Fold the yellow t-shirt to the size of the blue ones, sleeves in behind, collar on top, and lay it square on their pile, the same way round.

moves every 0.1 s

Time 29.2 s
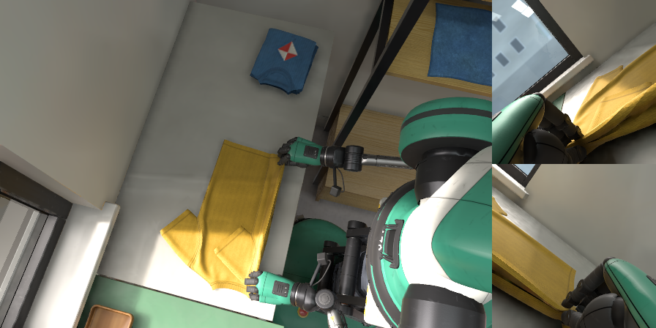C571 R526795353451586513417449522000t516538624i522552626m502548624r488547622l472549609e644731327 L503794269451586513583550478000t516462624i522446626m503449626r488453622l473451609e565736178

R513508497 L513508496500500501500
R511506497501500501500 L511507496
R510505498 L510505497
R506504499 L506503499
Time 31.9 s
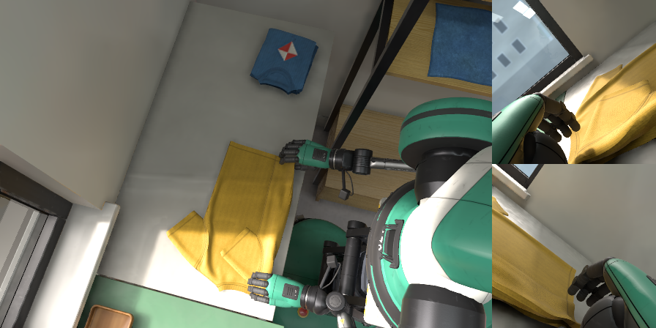C571 R531795352450586513417449522042t515518624i521575625m504575625r487575622l472577609e648727324 L509794267451586513583551478041t515482625i521426625m504425625r488425622l473423609e567735176

hold
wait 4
R503499499r500497500l500497500 L503500499t500499500r500504500l500504500
R507499498t501511498i500495499m500497499 L507499498t501488498i500506499m500503499r500506500l500506500
R508498498t500501500i500498500m500498500l500499500 L508498498t500498500i500502500m500502500r500502500l500502500
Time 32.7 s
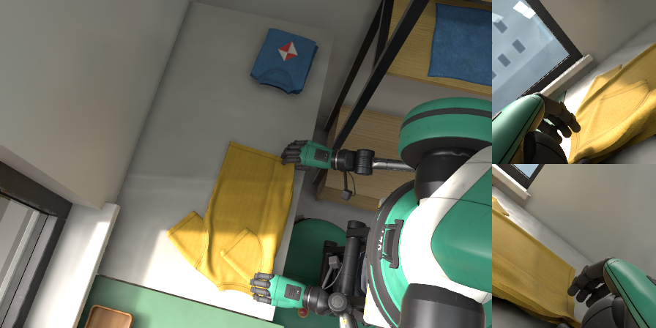C571 R533794351450586513417448522033t516524623i521572625m504572625r487572622l472574609e649726323 L510794267451586513583551478032t516475624i521429625m504427625r488429622l473427609e568735176

R507498498t500507500i500497500m500498500l500499500 L507498498t500492499i500504500m500503500r500503500l500503500
R505497498t501521495i500489498m500494499 L505497499t502479494i500511498m500506499r500503500l500503500
R503496499t500502500i500499500m500499500 L503496500t500499500i500501500m500501500r500501500l500501500
R502493500499500498500t499491502i500503501 L502492500500500499500t499510502i500496501r500497500l500497500
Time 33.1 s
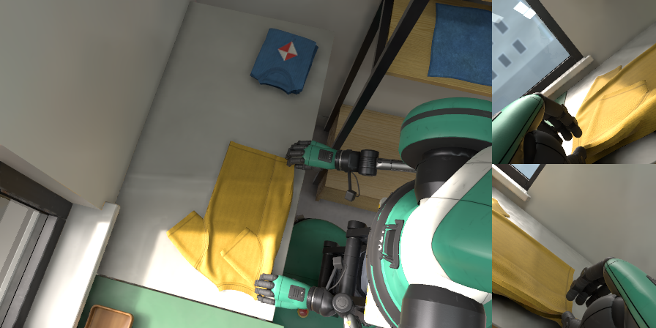C571 R535793351451586513417449522021t516533622i521567624m504569625r487572622l472574609e651724322 L512793266451586513583551478020t516467622i521434625m504430624r488431622l473429609e569734175

R501488500t499486503m500503501 L501488500500500498500
R500484499500500498500 L500485500500500498500
R500483499500500497500 L500483500499500498500i500499500
R499484500499500497500 L499483500499500497500
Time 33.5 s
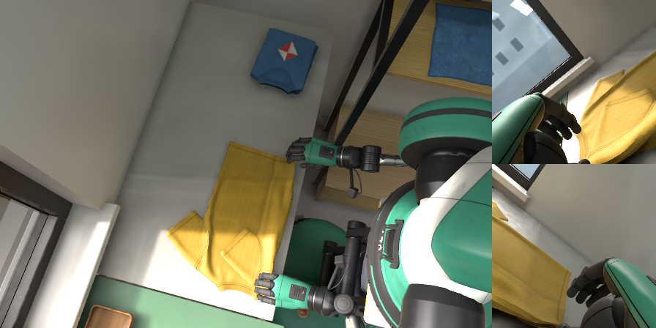C571 R535786350454588513415452523034t515522624i521571625m504571625r487572622l472574609e653721324 L513786266454588512585548477034t515478624i521429625m504429625r488428622l473426609e569732173

R497485501499500497500 L497485501499500496500
R494486502499500496500 L492485503499500496500
R489486503498500495500 L485485506499500495500
R484486505498500494500 L479485509499500494500
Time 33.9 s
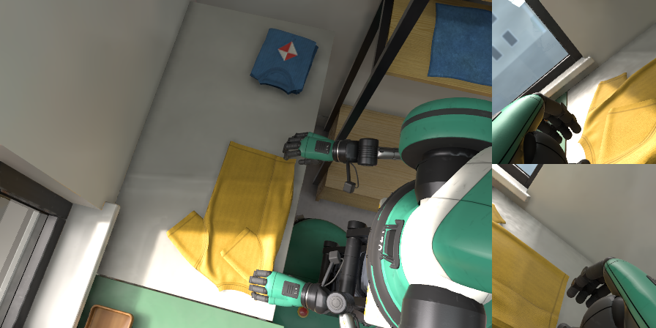C571 R532780351460591510412459524034t515522624i521571625m504571625r487572622l472574609e654721329 L508780268461591511588541477034t515478624i521429625m504429625r488428622l473426609e566732173

R480487506499500494500 L475485512498500494500e482508512
R479489506499500495500 L472487513498500495500e479509515
R479491506499500495500 L471489513499500495500
R480494506499500494500 L472493513499500495500
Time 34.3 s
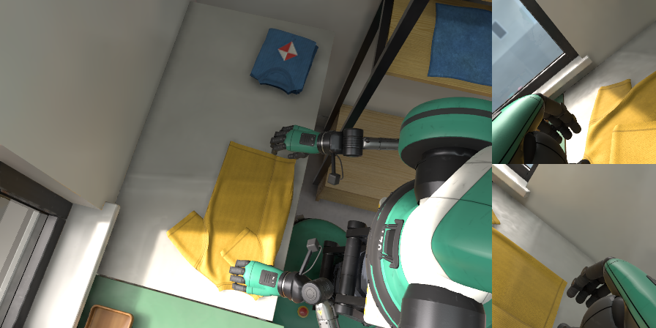C571 R524776354468594509409467524034t515522624i521571625m504571625r487572622l472574609e647727339 L497775274468594509591533476034t515478624i521429625m504429625r488428622l472426609e559736179

R481496506498500495500 L474497513499500495500
R481499507498500495500 L474499513499500495500
R481500507499500495500 L474500513499500495500
R481501507499500495500e476510519 L473501515499500495500
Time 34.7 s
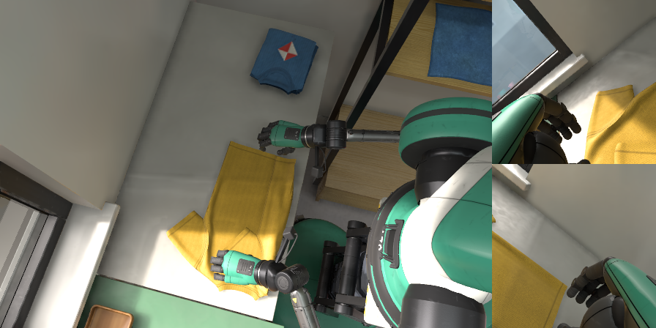C571 R516776357476597507406475525034t515522624i521571625m504571625r487572622l472574609e637733347 L486775280476597507593525475034t515478624i521429625m504429625r488428622l473426609e551740188

R480502508499500496500 L472503516499500495500
R480502508499500496500 L471503516499500496500
R480502508498500495500 L472504516499500496500e478500523
R481503507498500495500 L472504516499500495500
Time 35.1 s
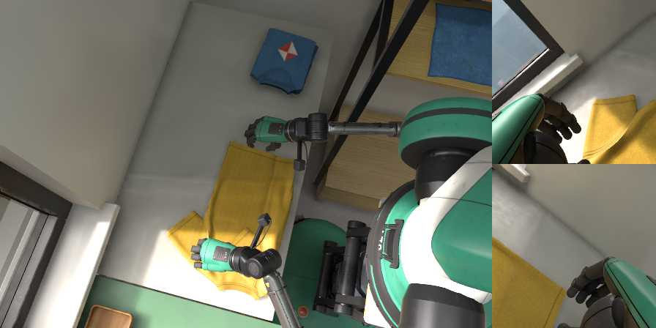C571 R507778360483598504405482525034t515522624i521571625m504571625r487572622l472574609e626737355 L473777287483598504595518474034t515478624i521429625m504429625r488428622l473426609e542741199

R481504507499500496500 L472505516499500495500
R482505507499500496500 L474505515499500496500
R483505507499500495500 L475505515499500496500
R484504506498500495500 L476505514499500496500
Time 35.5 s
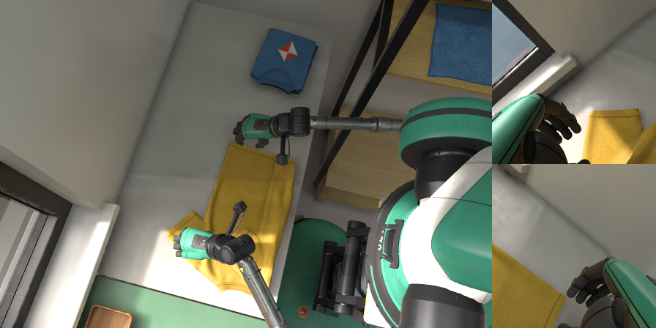C571 R500780363490599503404490525034t515522624i521571625m504571625r487572622l472574609e615739358 L462779294490599502596510474034t515478624i521429625m504429625r488428622l473426609e534740210

R484505506498500496500 L478506512499500496500
R486506506499500497500 L480507510500499496500
R487507505500500498500 L481507510500500497500
R488508504500501498500 L482509509
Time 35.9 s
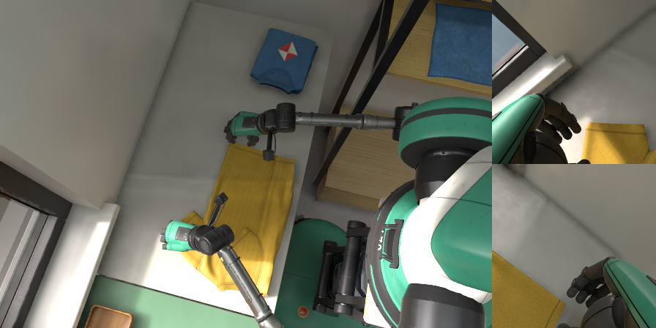C571 R494783366495600501403495525034t515522624i521571625m504571625r487572622l472574609e606740360 L453783299496600501596504474034t515478624i521429625m504429625r488428622l473426609e528737219

R489510504499501498500 L483510508499500499500
R490511503499500498500 L484512508499499498500
R490512504500500498500 L485512508500500498500
R490513504500500498500 L486513507500500498500
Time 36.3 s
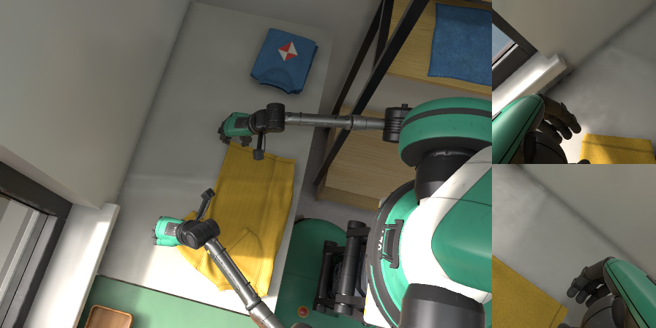C571 R489788368499600501403499526034t515522624i521571625m504571625r487572622l472574609e599741360 L447788302499600500597501474034t515478624i521429625m504429625r488428622l473426609e524734227

R492512503 L488513506
R496507502499500499500 L493508503
L498502500500500500500
hold
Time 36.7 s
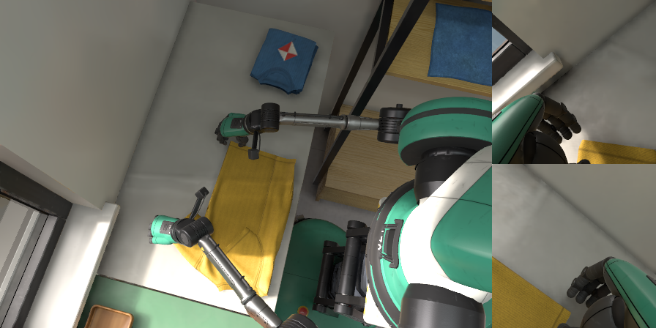C571 R488791368500600499403500526034t515522624i521571625m504571625r487572622l472574609e596741360 L444791304500600500597500474034t515478624i521429625m504429625r488428622l473426609e522731232

L501499500
hold
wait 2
L500500501
hold
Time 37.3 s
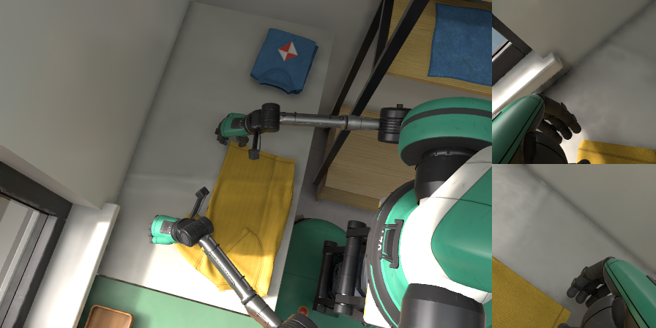C571 R488791368500600500403500526034t515522624i521571625m504571625r487572622l472574609e596741360 L444791304500600500597500474034t515478624i521429625m504429625r488428622l473426609e522731232

hold
hold
R499506499 L499505499
R499512498 L499511499
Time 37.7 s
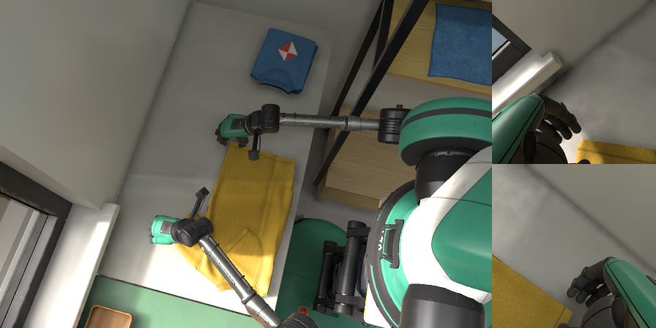C571 R488793368500600499403500526034t515522624i521571625m504571625r487572622l472574609e596741360 L444793304500600500597500474034t515478624i521429625m504429625r488428622l473426609e522731232

R499514498 L499514499
R499512499 L499513499
R499507500 L499507499
hold
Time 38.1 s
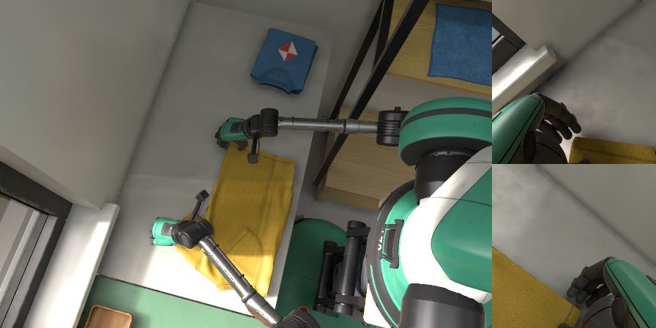C571 R487797368500600499403500526034t515522624i521571625m504571625r487572622l472574609e595742358 L443797304500600500597500474034t515478624i521429625m504429625r488428622l473426609e523731234

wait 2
L500500500
R500501500 L500501500
R500502500 L500502500
R500502500 L500503500
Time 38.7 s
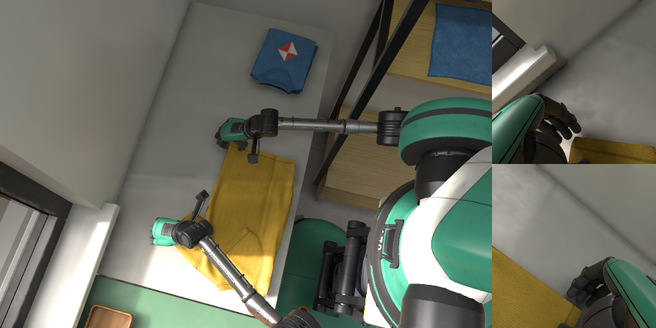C571 R487798368500600500403500526034t515522624i521571625m504571625r487572622l472574609e595742358 L443798303500600500597500474034t515478624i521429625m504429625r488428622l473426609e523731234

R500502500 L501502500
R500503499 L501502500
R500503499 L500503500
R500502500
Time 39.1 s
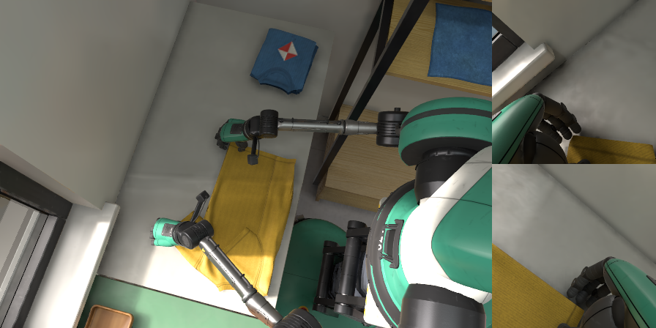C571 R487799367500600500403500526034t515522624i521571625m504571625r487572622l472574609e595742358 L443799303500600500597500474034t515478624i521429625m504429625r488428622l473426609e523731235

R500502500 L500502500
R500503500 L500503500
R500503500
R500503500
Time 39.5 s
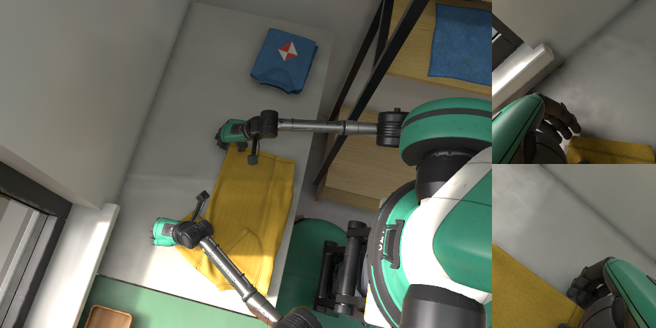C571 R487799368500600500403500526034t515522624i521571625m504571625r487572622l472574609e595742358 L443799304500600500597500474034t514478624i521429625m504429625r488428622l473426609e523731235

Lt501500500
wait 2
Rt500505500i500495500m500495500r500494500l500495500 Lt501495500i500505500m500504500r500506500l500506500
hold
Rt500505500i500495500m500495500r500494500l500495500 L500503500i500505500m500504500r500506500l500505500
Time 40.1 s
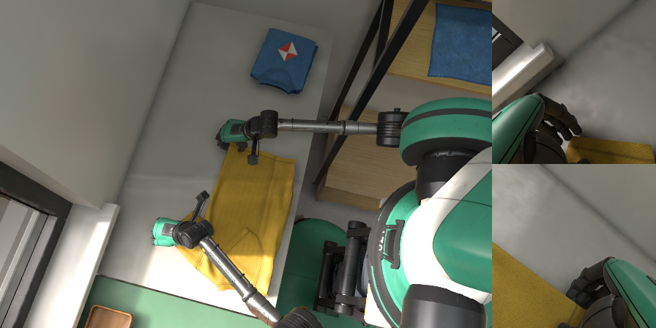C571 R487799367500600499403500526029t515524624i521567625m504568625r487567622l472570609e595742358 L444799304500600500597500474029t515476624i521433626m504432625r488433622l472431609e523731235

Rt500505500i500495500m500495500r500494500l500495500 Lt500496500i500505500m500504500r500506500l500505500
Rt500505500i500495500m500495500r500494500l500494500 Lt500496500i500505500m500504500r500506500l500505500
Rt500505500i500494500m500495500r500494500l500494500 Lt501495500i500506500m500504500r500506500l500505500
Rt500506500i500494500m500495500r500494500l500494500 Lt501494500i500506500m500504500r500506500l500505500
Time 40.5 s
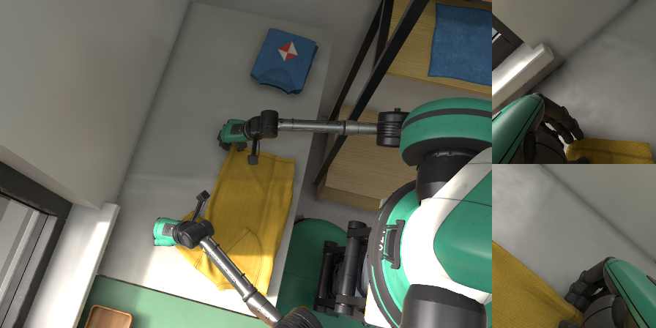C571 R487799367500600499403500526019t514527625i521561626m504562625r487560622l472563609e595742358 L444799304500600500597500474021t514474625i521439626m504437625r488440622l472437609e523731235

Rt501506500i500494500m500495500r500494500l500494500 Lt501494500i500506500m500504501r500506500l500504500
Rt501507500i500494500m500495500r500494500l500494500 Lt501494500i500506500m500504501r500506500l500504500
R500503501t501508500i500494500m500495500r500494500l500494500 L499503499t501493500i500506500m500505500r500506499l500504500
Rt500508499i500493499m500494499r500494499l501494500 Lt501493499i500507499m500506499r500506499l500505500
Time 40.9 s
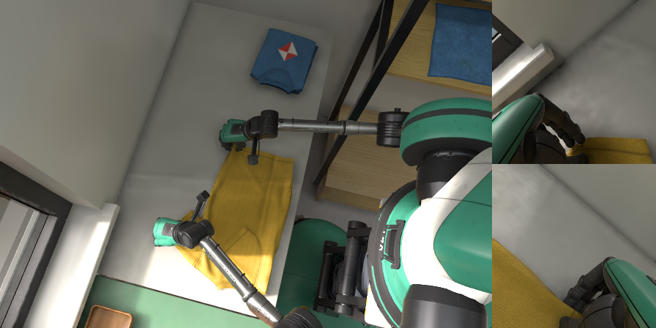C571 R487799367500600500403500526008t515532625i521554626m504556626r487552622l472555610e595742358 L444799304500600500597500474010t515469625i521446626m504442626r488448622l472442609e523731235

Rt500509499i500493498m500494499r500495499l501494500 Lt500492499i500507498m500506499r500506500l500505500
R499503500t500508499m500494499 Lt500493500m500505500l500505500
Rt500503499i500496499m500495500 Lt500498500m500505500r500502500l501505500
R500503500t500506499i499499500m500499500 Lm500505500
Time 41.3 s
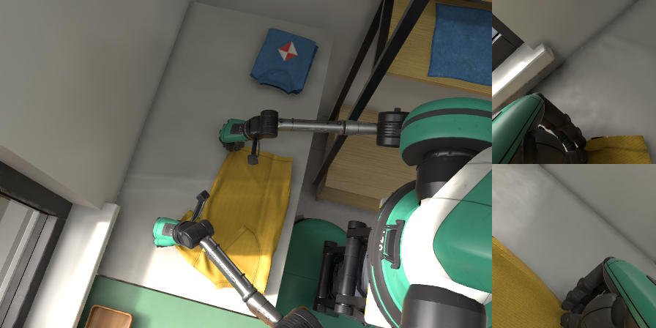C571 R487799367500600500403500526000t515535626i522550626m504551626r487547621l473550610e595742358 L444799304500600500597500474001t514465626i521451625m504449625r488453622l472449609e523731235

Rt502523492i498490496m501495497 Lt501497499i500502500m500503500
Rt505540481i498481491m501491494 Lt502477493i499507497m500503498l500501500
Rt508549470i498474486m501486492 Lt505461482i498516492m501507495
Lt508451471i497524487m501511493
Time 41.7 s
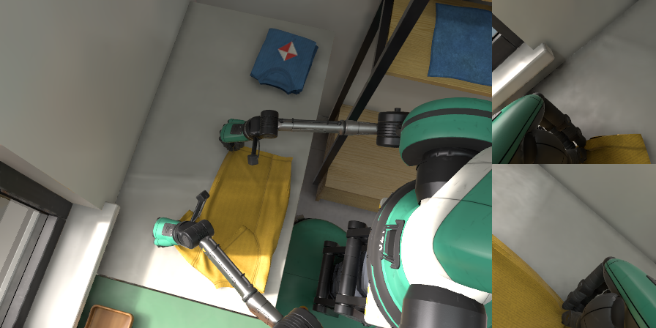C571 R487799367500600500403500526000t514538625i520551626m504551626r487547621l473550610e595742358 L444799304500600500597500474000t514462625i521449626m504450625r488453622l473451609e523731235

Ri498473485 Li497525486
Lt508454471i498526486
Lt508454471i497527486m501513493
Rt507547470m501485492
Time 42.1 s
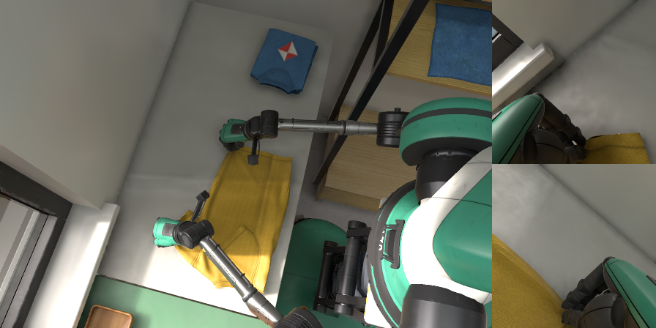C571 R487799367500600500403500526000t515539625i521551626m505551626r487547621l473550610e595742358 L444799304500600500597500474000t514460625i521449626m504451625r488453622l472451609e523731235

R500503500 Lt508454471
Lt508453471
Rt507548470i497472485 Li496527485
hold
hold
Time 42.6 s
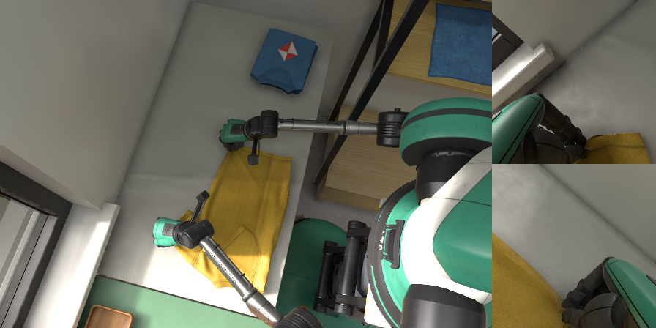C571 R487799367500600500403500526000t515540625i521552626m503548625r487547621l473550610e595742358 L444799304500600500597500474000t515460625i522449626m505450625r488453622l472451609e523731235

L500504499m500514492
hold
L500503499
Li496528485
R500504500 L499503499
R500503500
hold
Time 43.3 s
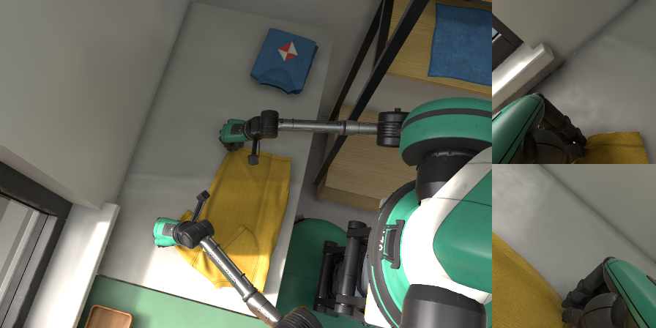C571 R487799367500600500403500526000t515540625i521552626m503548625r487547621l473550610e595742358 L444799304500600500597500474000t514459624i522449626m504450625r488453622l472451609e523731235

hold
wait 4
R500500500501500500500 L500498499
R500496501501500501500 L501493498500500501500
R501493501500500502500 L502488499501500502500
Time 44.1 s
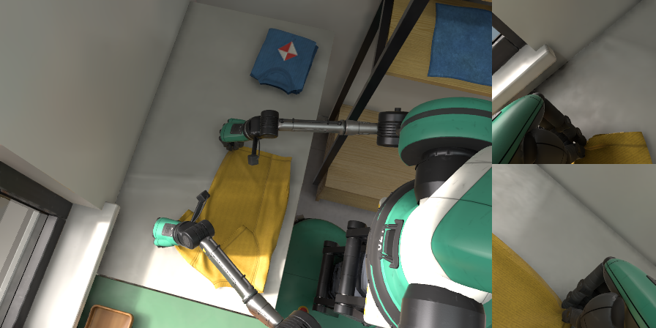C571 R487798368499600500403499526000t515540625i521552626m503548625r487547621l473550610e596742358 L444797303499600500597501474000t514459624i522449626m504450625r488453622l472451609e523732234

R502492500500500502500 L503485499501500502500
R502491499501500503500 L505483498500500503500
R502492500501500504500 L507483498500500504500
R502493500501500504500 L508485497501500504500
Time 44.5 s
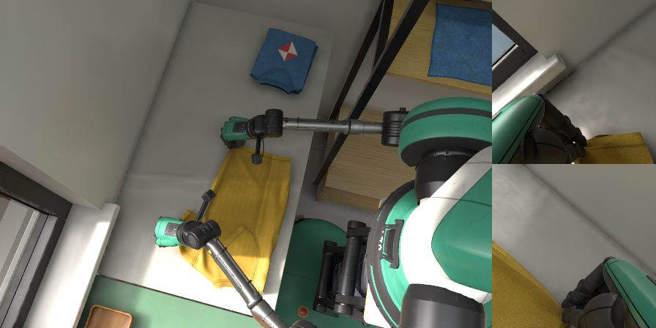C571 R488795368494600501403494526000t515540625i521552626m503548625r487547621l473550610e598742358 L446790303494600501596506474000t514459624i522449626m504450625r488453622l472451609e525734229

R503495499501500503500 L508486498501500503500t508455471
R502496499501500503500 L509489498501500502500
R502497500501500503500 L508490499501500502500
hold
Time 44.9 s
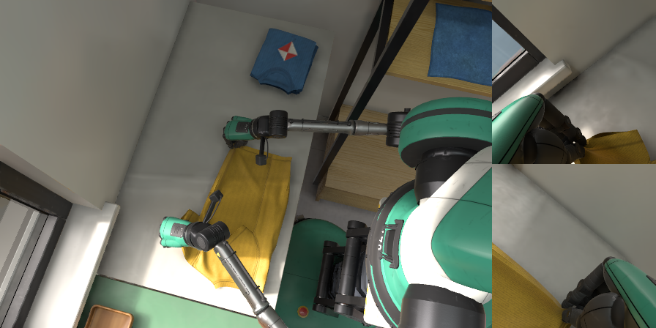C571 R488793367490599503404489525000t515540625i521552626m503548625r487547621l473550610e602742357 L449785302490599503596510475000t514459624i522449626m504450625r488453622l472451609e527736224

L501498500
hold
hold
hold
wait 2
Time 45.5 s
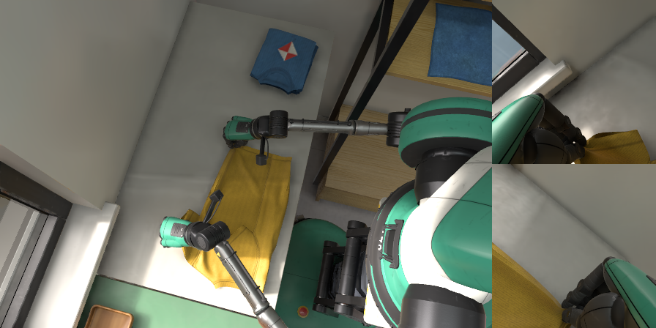C571 R488793367490599503404489525000t515540625i521552626m503548625r487547621l473550610e602742357 L449785302491600503596510475000t514459624i522449626m504450625r488453622l472451609e528737224

hold
hold
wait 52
R502499499500500501500 L504496499500500502500
R503497499500500502500 L508492498500500503500
